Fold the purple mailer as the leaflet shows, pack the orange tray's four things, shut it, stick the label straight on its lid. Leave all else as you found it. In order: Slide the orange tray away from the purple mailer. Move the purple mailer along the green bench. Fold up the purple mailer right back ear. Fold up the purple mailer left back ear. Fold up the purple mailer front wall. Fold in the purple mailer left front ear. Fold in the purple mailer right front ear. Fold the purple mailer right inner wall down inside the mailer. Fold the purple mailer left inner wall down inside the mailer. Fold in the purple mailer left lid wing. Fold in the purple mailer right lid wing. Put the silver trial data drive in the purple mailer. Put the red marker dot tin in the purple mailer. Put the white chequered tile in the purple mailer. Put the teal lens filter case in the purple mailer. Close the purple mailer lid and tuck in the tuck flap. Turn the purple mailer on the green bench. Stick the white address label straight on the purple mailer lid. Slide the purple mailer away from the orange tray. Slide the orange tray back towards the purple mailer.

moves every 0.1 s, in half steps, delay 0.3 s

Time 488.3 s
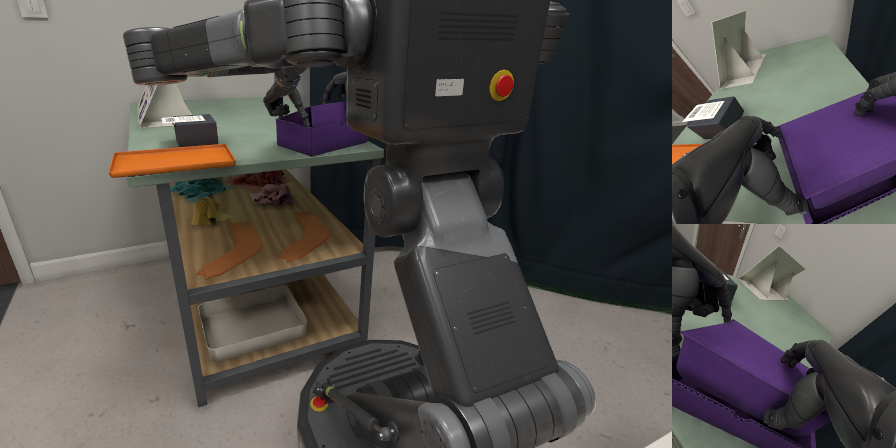C526 R503554559476596511431475568076t515502624i524592625m506594625r490540566l479539560e607489545 L472558537526593527571500430069t515511622i515399625m506456575r490460566l479461559e418513454

Rm500496500
Li500510502
Rm500495500
hold
hold
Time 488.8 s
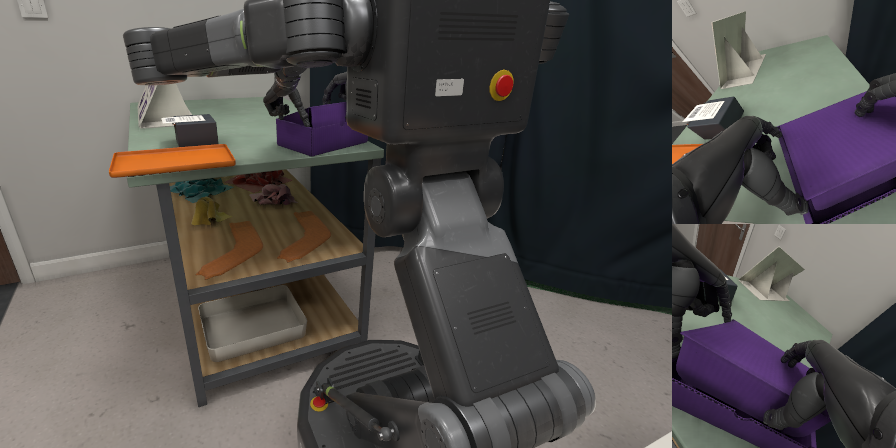C526 R503554559476596511431475568077t515502624i524592625m506594625r490540566l479539560e607489545 L472558537526593527571501430069t515512622i515399625m506456575r490460566l479461559e418513454

Lt500496500
hold
Rt501505501
Rm501495500 Lt501495501
R503498498498500497500
R509492492492500491500t500506501
R515490486488500489500m500495500
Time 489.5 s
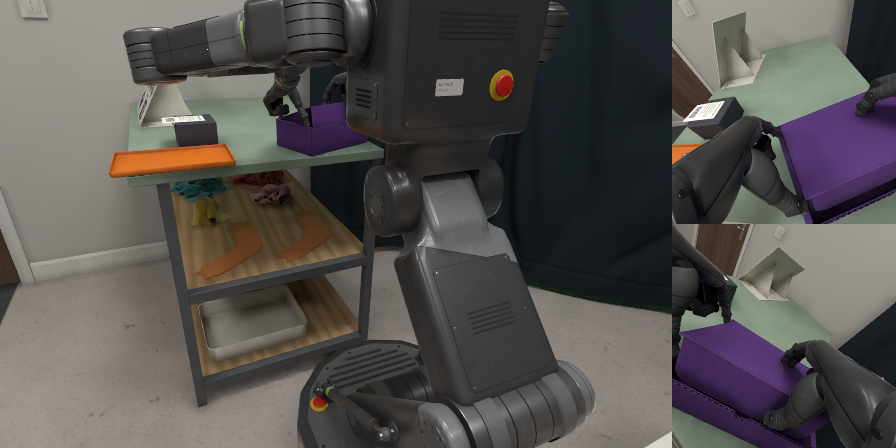C526 R503554559476596511431475568077t515501624i524592625m506593625r490540566l479539560e607489545 L472558537526593528571501430069t515512622i515399625m506456575r490460566l479461559e418513454

R521492481488500489500
R526500478t500499499m499494500
R528510477497500495500t500496499m499493500e512494497
R526518478t500495499
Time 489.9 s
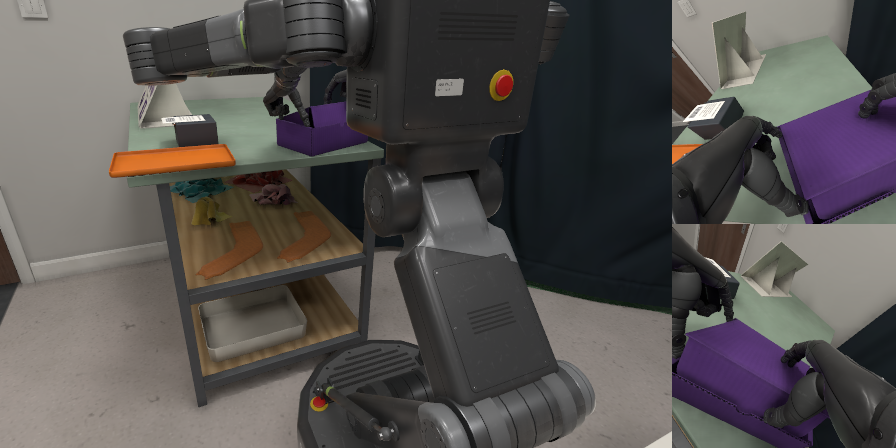C526 R505552557480598507430481569073t515505625i524592625m507594625r490540566l479539560e607485544 L472558537526593528571501430069t515512622i515399625m506456575r490460566l479461559e418513454

R521522481496500498500
R517524486496500498500
R512528490
R508526495m499498500
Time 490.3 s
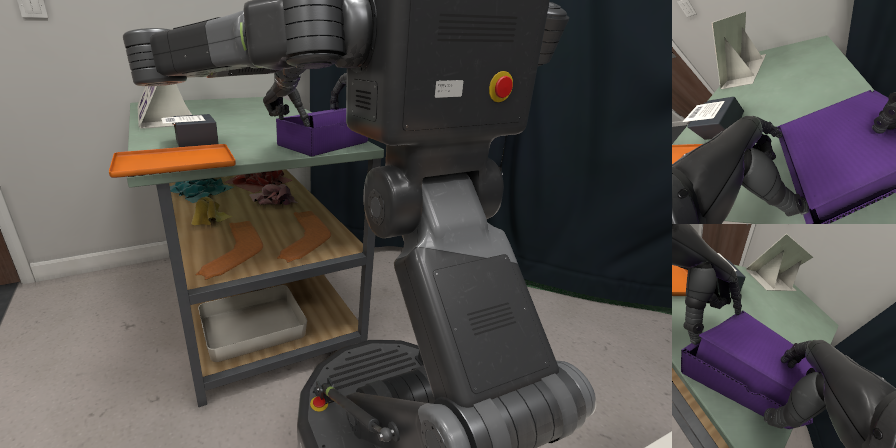C526 R510553552484599504429485569074t515503624i524592625m507591625r490540566l479539560e610484544 L472558537526592528571501430069t515512622i515399625m506456575r490460566l479461559e418514454

R503520498
R503520501m500499501 Lt500496501
R503518501 Lt500496501
Rm500499502
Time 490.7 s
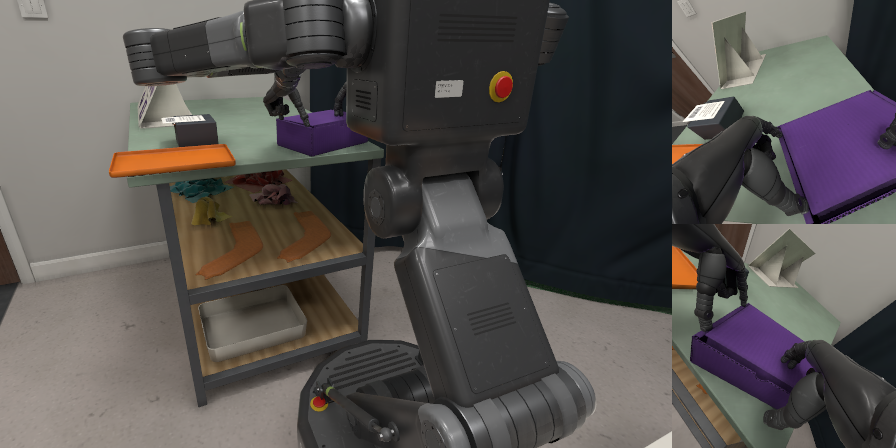C526 R513557550484599504429486569075t515501624i524592625m506590624r490540566l479539560e612487544 L472558537526592527571501430069t515511622i515399625m506456575r490460566l479461559e418513454

Rm500500502 Li500509502
L504518499
R501508502m500501501
R501508502496500498500
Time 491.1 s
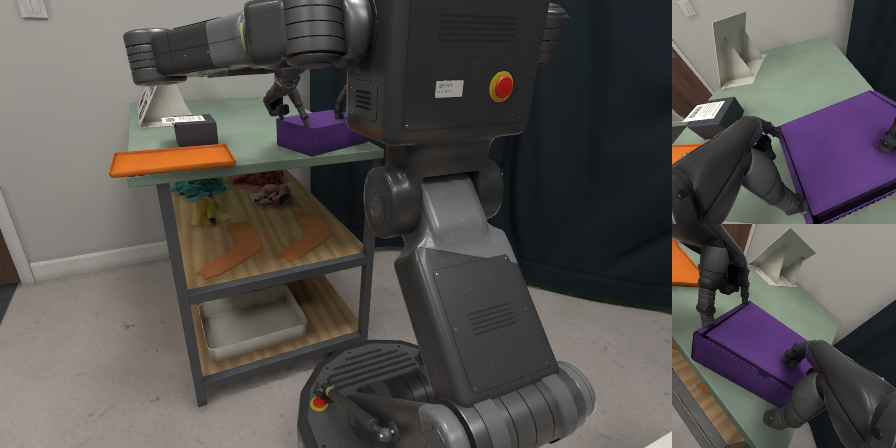C526 R513559549484599504429486569075t515501624i524592625m506590625r490540566l479539560e612488544 L472558537526592528571501430068t515511623i515400625m506456575r490460566l479461559e418513454

Rm500502501 Lt500497500
hold
Rm500502501
hold
Rm501503501
hold
Rm501503501
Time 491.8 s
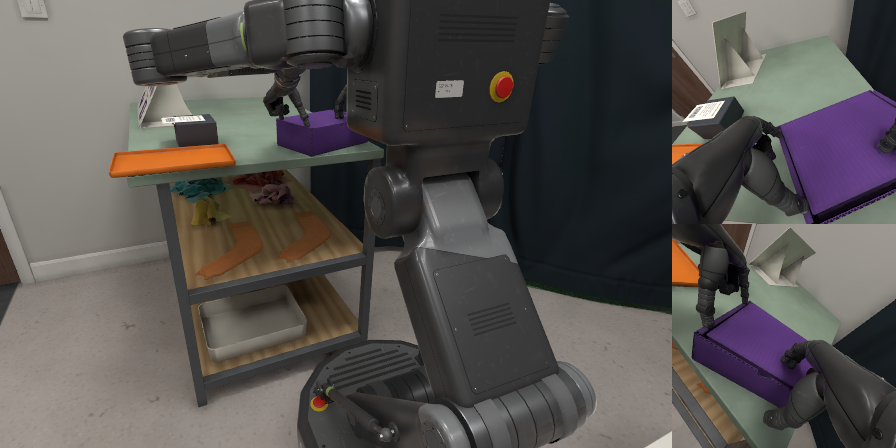C526 R513559549484599504429486570075t515501624i524592625m506591625r490540566l479539560e612488544 L472558537526592528571501430068t515511622i515400625m506456575r490460566l479461559e418514454

R499508503
Rm500504501 Lt499497501
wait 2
R499504503m501505501 L504508499
R499500503 L504494499e499486503
R499494503 L499474496e496478498
R499488503 L491456487t500501500
R500478500 L469448468507510503500t501503500i500491498
R501464497m499498499 L448446446516528506500i500487497
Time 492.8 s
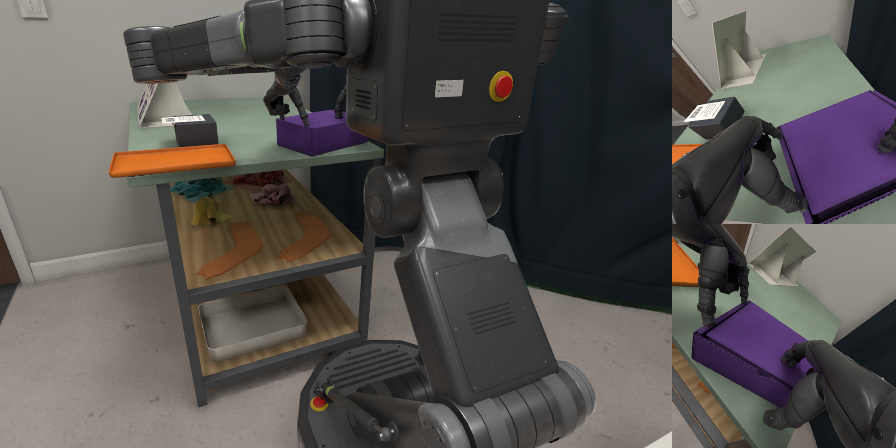C526 R513559549485599503429487570077t515501624i524592625m507594626r490540566l479539560e612488544 L472557537526593527571500430063t515509623i515406627m506456575r490460566l479461559e418513454

R501470494m499497499 L434456436523546509500t500502500i500488497
R499484496 L427464440529556512500
L432474454529552512500
Rm500499500 L443484471524542508500
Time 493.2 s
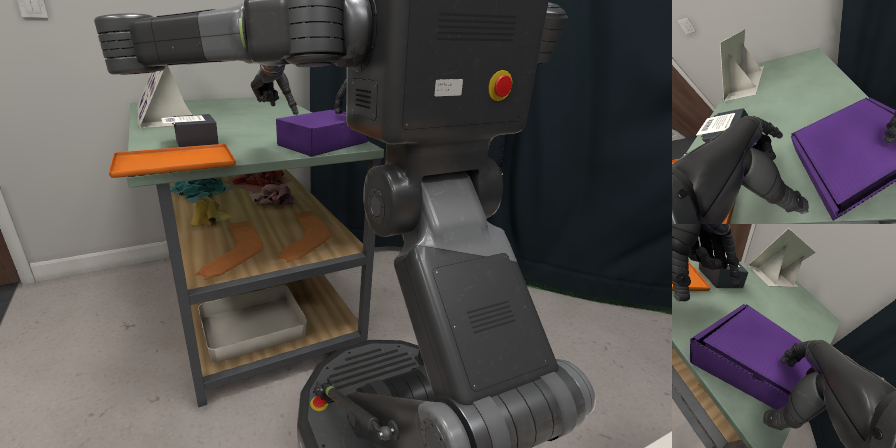C526 R513554550485599502429488570077t515501624i524592625m507595626r490540566l479539560e612485543 L464546530527592530561508421069t515511623i515398625m506456575r490460566l479461559e413507442

L450490482519536507500
L454492485518534505500
R497500492504502502500e489500502 L458492487516528506500
R491500482508504504500e483504504 L462494489513522506500
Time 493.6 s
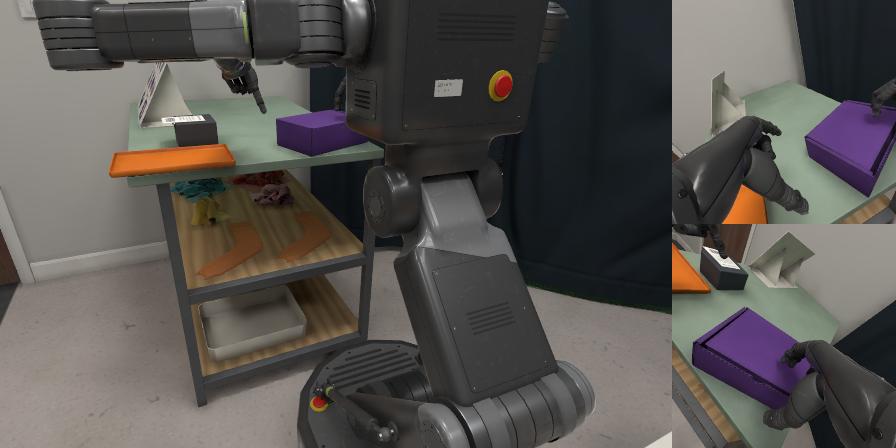C526 R513553549485599502429488570076t515501624i524592625m506593625r490540566l479539560e612484543 L450542521532588536529527408072t515512623i515395624m506456575r490460566l479461559e411503411

R486500476511504505500 L467496490513522506500
R485500477512504507500 L470496491512520504500
R486506476512506507500 L470500491511520505500
R485502477512506507500 L468496492512522507500
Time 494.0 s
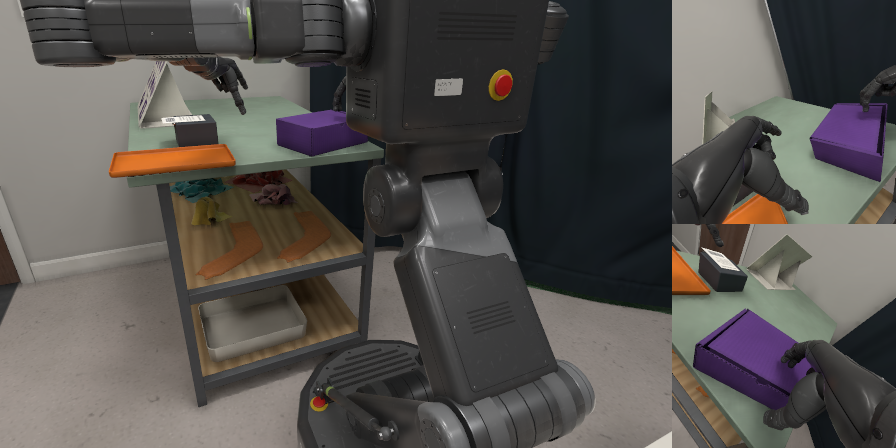C526 R511553547483598507431483570076t515501624i524592625m506592625r490540566l479539560e610484544 L441540518536584539508539408072t515512623i515395624m506456575r490460566l479461559e413500401

R478506474514506507500 L460494490514528507500
R470510472518508510500e442528510 L452492489519534507500
R465514468519510511500e425532506 L446490487522538507500
R456520466522510512500e413544502 L437490484525544510500
